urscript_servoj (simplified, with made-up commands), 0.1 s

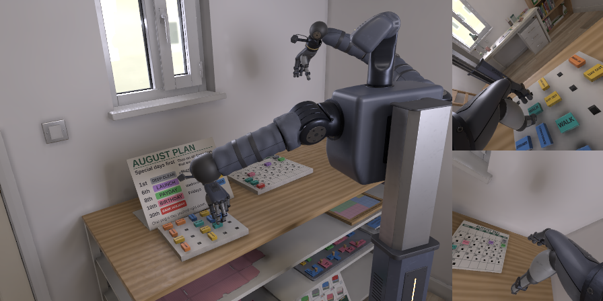R joints 108 18 -72 77 -110 97 -126, 614 -55 516, 0 0 -100, 100 0 0, 96, tips 15 -12 123, 21 106 124, 4 106 125, -13 107 122, -28 104 102. L joints 25 68 -44 86 89 -109 -153, 315 467 61, -7 -2 -100, 97 25 -7, 30, tips 15 -24 125, 24 -70 126, 6 -70 125, -10 -40 66, -22 -39 60. Torso joints 765. Base. Camera -792 725 745, 90 -26 -34, -29 -95 -6
right: servoj([1.8871, 0.3183, -1.2589, 1.3396, -1.9238, 1.6897, -2.1907])
right: rq_move(0)
right: set_thumb([0.015, -0.012, 0.123])
right: set_index([0.021, 0.106, 0.124])
right: set_middle([0.004, 0.106, 0.125])
right: set_ring([-0.013, 0.107, 0.122])
right: set_little([-0.028, 0.104, 0.102])
left: servoj([0.4391, 1.1879, -0.7694, 1.5079, 1.5502, -1.9077, -2.6681])
left: rq_move(174)
left: set_thumb([0.015, -0.024, 0.125])
left: set_index([0.024, -0.070, 0.126])
left: set_middle([0.006, -0.070, 0.125])
left: set_ring([-0.010, -0.040, 0.066])
left: set_little([-0.022, -0.039, 0.060])
set_torso([0.765])
set_base([0.000, 0.000, 0.0000])

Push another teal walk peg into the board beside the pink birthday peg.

left: servoj([0.4324, 1.1687, -0.7780, 1.4829, 1.5318, -1.8919, -2.6814])
left: set_thumb([0.015, -0.025, 0.125])
left: set_little([-0.021, -0.039, 0.059])
